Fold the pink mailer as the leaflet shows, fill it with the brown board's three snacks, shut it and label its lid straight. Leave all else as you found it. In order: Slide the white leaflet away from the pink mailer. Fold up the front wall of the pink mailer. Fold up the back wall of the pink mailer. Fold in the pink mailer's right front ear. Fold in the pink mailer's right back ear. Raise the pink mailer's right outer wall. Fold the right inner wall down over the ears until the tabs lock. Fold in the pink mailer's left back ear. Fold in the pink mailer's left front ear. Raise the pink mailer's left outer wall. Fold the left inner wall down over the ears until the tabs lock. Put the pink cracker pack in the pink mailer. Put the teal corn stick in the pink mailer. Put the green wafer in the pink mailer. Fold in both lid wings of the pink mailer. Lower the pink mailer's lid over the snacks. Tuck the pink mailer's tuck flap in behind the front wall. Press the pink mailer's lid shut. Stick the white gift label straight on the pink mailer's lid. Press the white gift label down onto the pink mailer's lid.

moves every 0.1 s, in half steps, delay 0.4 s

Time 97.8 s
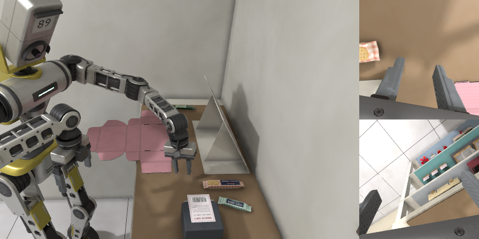C531 R432655410500600500531500595110e385609357 L515683455515599496405516527040e463626514

B509500556
R498500498 B507500546
B506501536
B504500525
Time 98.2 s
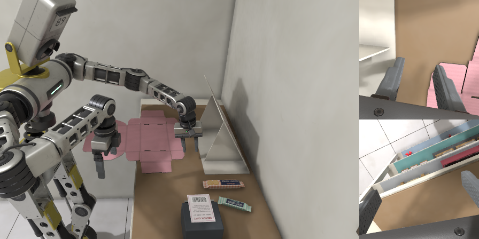C531 R452655427500600500508500600110e418609364 L523683489516599499401516505040e458626535

L500500498 B502500513
R498500496 L500498496
hold
R500500500
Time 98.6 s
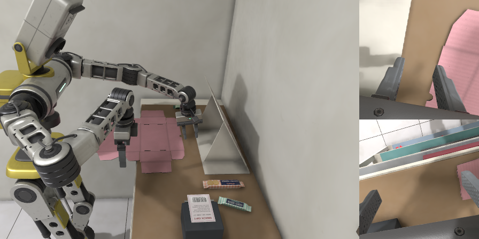C531 R463655440500600500494500600110e438609373 L523683512516599501402516490040e453626548

hold
hold
hold
hold
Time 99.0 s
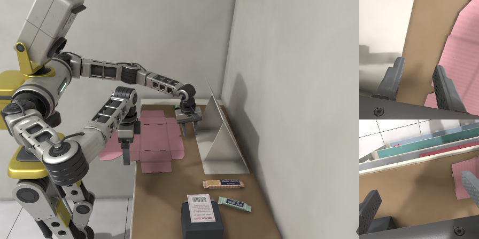C531 R464655442500600500491500600110e440609374 L523683515516599502402516488040e452626549

Re496476500
Re492462498
Re490456499
Re490454501
Re490452503
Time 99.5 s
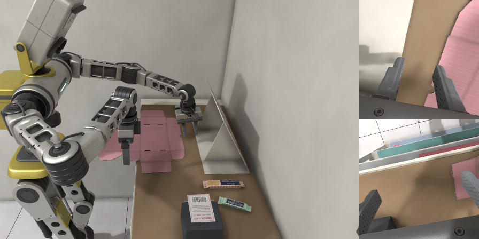C531 R464655442500600500491500600110e441609374 L523683515516599502402516488040e452626549

Re490452505
Re489452509
Re487452511
Re487452513
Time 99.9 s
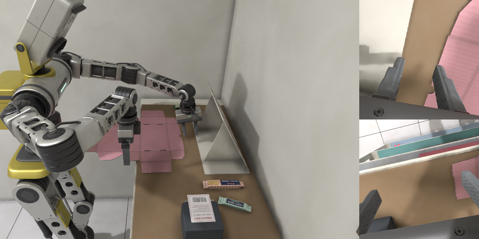C531 R464655442500600500491500600110e439600374 L523683515516599502402516488040e452626549

Re487452515
R489506523515506513460e495474510 L499494524500500500494
R466518566542518534500e508520496 L494486564
R461516594557530547500e517550487 L491480594
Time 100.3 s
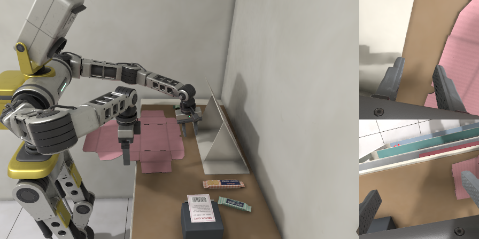C531 R464655442500600500491500600110e436589376 L523683515516599502402516488040e452626549

R472500603561540549500e517560485 L488480604
R492480604561548547500e515558489 L486484603
R514466601560552545500e513556491 L486490601
R541458596556556543500e514556495 L489506596500502500500
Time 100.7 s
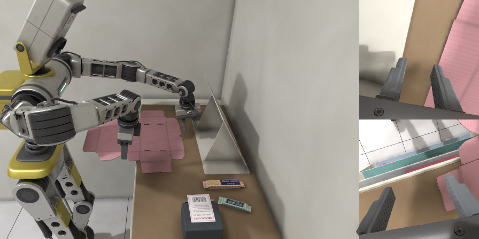C531 R459657451485597521502479598070e436585378 L523681524516599502402516488034e451626555

R563452592552560543500e518552503 L489530588
R585452585550564543500e521548511 L491536562
R604456578546566543500 L494518528
R616464569540568540500
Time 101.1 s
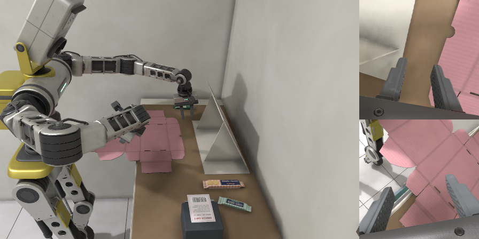C531 R460652473472568567547448572070e439597376 L520678547516599502402516488034e445624571

R625474561534568540500 L500500500
R629488557528570542500
R627504557524572545500
R617522557519574547500
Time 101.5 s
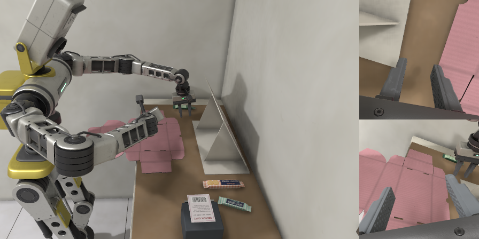C531 R480643491496534594586453521070e444607378 L518683557516599502402516489034e441627578

R603542558513574549500e545510593
R577564562505572554500e544500613
R542586566497568558500e537492630
R500592568489564557500e524486640 Le500494500
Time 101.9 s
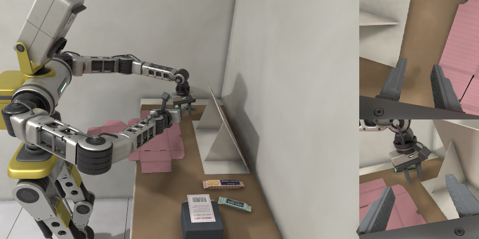C531 R507642503537521591593484466070e453615389 L518683557516599502402516489034e441627578

R460594566483556557500
R429588560477544553500
R405574553473534549500
R390564542471528544500
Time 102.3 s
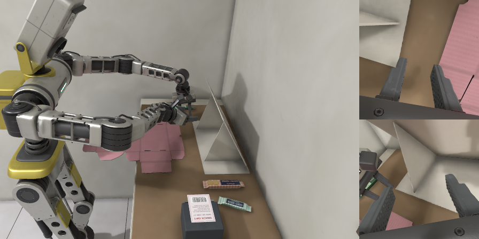C531 R521657517566541563562517423070e462615413 L519683557516599502402516489034e441626578

R380552535472522542500
R374540529470516540500
R371530521468512536500
R399518512474508527500
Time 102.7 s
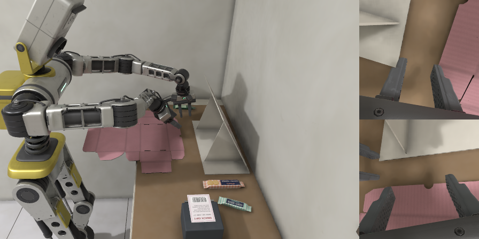C531 R505675529559575532527519406070e462614440 L518683557516599502402516489034e441626578

R452506505487504513500
hold
hold
hold
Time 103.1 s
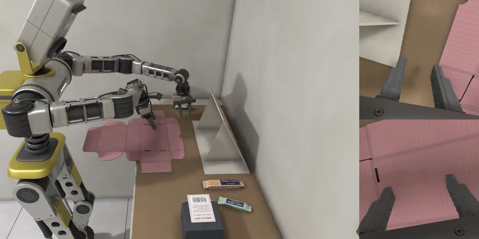C531 R477683535537593507513503401070e456617459 L518683558516599502402516489034e441626578

L500500500
R502504500 L500502500
R504520500 L502512500
R504536500 L502524500
R504544502e494518508 L504530500
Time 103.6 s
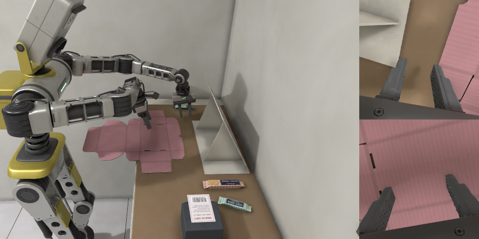C531 R474684535534594504511500401070e454617463 L518683557516599502402516489034e441626578

R506542502 L504530500
R504534500 L502532500
R502524500 L502530502
R500516500 L502524502
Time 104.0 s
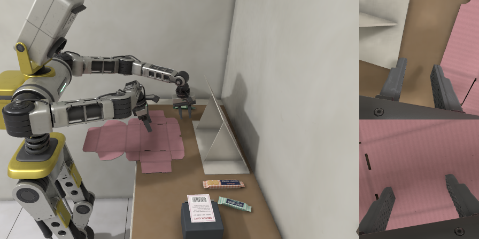C531 R475689535534594504511500401070e454620463 L519687558516599502402516489034e441627578

R500512500 L502520500
R500510500
R500514500 L502502500
hold
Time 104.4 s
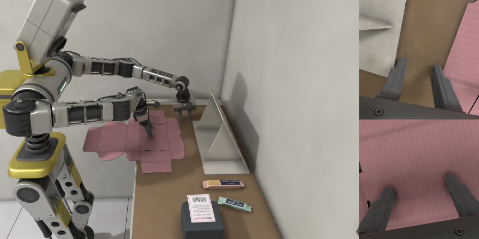C531 R476696536534594504511500401070e453623464 L519693558516599502402516489034e442630576

hold
hold
hold
L502502502
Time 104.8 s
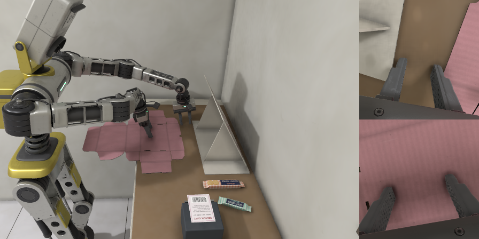C531 R476696536534594504511500401070e453624464 L519695558516599502402516489034e442631575

hold
hold
L502502500
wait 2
R500518498 L500508498
R500522496 L496516496
R500524496 L490514497
L484506499
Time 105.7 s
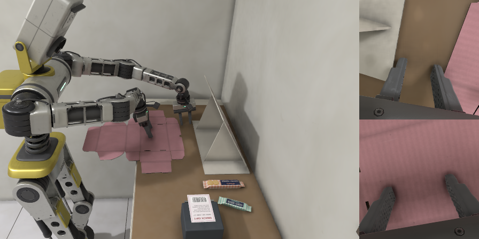C531 R476696536534594504511500401070e453624464 L520695558516599502402516489034e442631575

L484504499
L490504499
L494498500
L496492500
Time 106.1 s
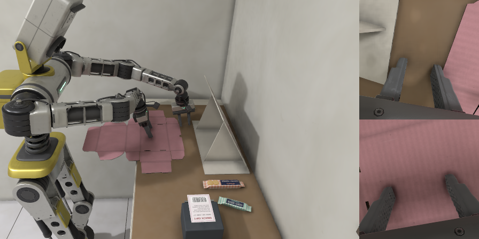C531 R476696536535594504511500401070e453624464 L518697557516599502402517489033e441632575

L496490500500500506500
L496488500500500508500
L494486500497500510500
L490482497497500510500
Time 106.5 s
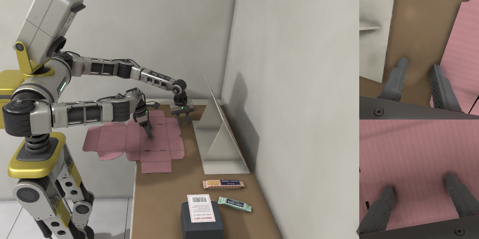C531 R476696536535594504511500401070e453624464 L517696557517598502402517489032e440632578

L488480497500500508500
L486478499500500508500
L482476499497500516500
L478476497497500526500
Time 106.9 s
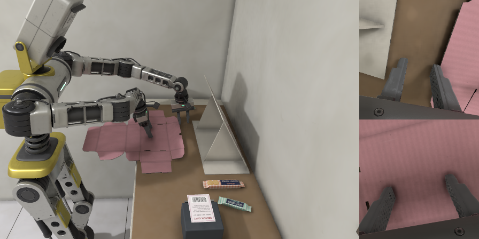C531 R476696536535594504511500401070e453624464 L517693557514599501402514488032e441630577

L472480496497500526500
L468482496499500518500
L464486496500500506500
L460490496500500498500
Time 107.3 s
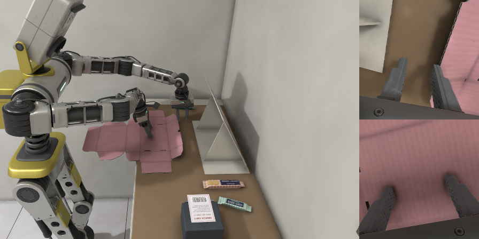C531 R476696536535594504511500401070e453624464 L514688557507600501401507488032e441628577

L458498496500500498500
L458506496
L462514496
L468514496
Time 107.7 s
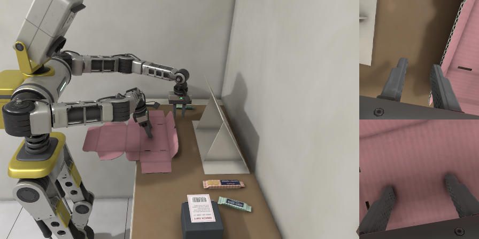C531 R476696536535594504511500401070e453624464 L508683556500600500401500488032e441626577

L486494499
L502478500
L522484503
L536508504
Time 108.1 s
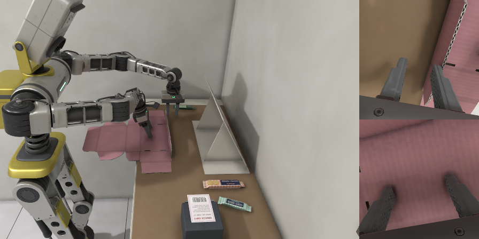C531 R476696536535594504511500401070e453624464 L500682555501600500401501488033e436626585

L530534504
L510548503
L484540499
L464524496
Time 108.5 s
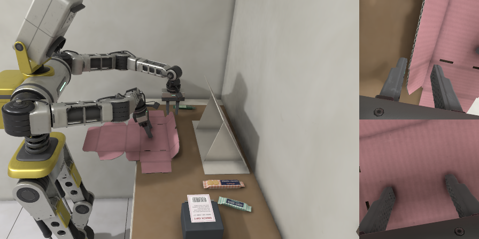C531 R476696536535594504511500401070e453624464 L502680555500600500401500488034e436625585

L458508496
L456506496
L468510498
hold
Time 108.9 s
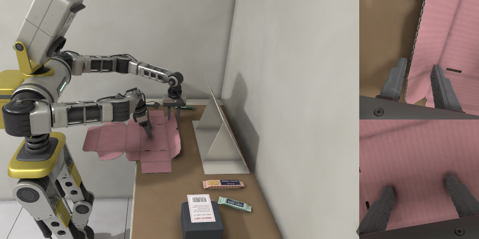C531 R476696536535594504511500401070e453624464 L502688555500600500401500488034e437628583

hold
hold
L502502500500500500493
hold
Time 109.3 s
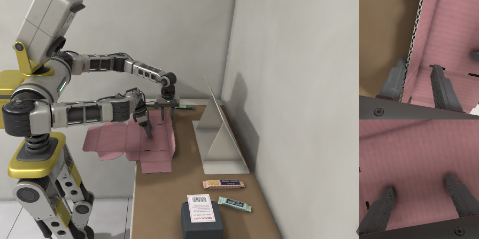C531 R476696536535594504511500401070e453624464 L495688554501600500401501488034e432628589

L500502500500500500493
hold
L502502502498500502493
hold
L502502500500500500494
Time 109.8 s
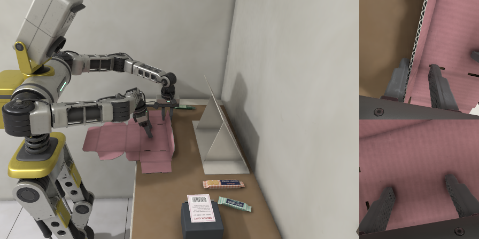C531 R476696536535594504511500401070e453624464 L495688554500600500401501488028e432628589

hold
L500502500500500500497
hold
L502502500500500500497
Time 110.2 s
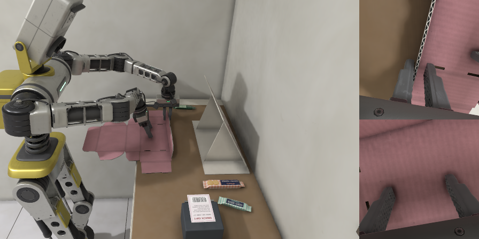C531 R476696536535594504511500401070e453624464 L495688554500600500401500488015e432628589

hold
hold
hold
R498514496
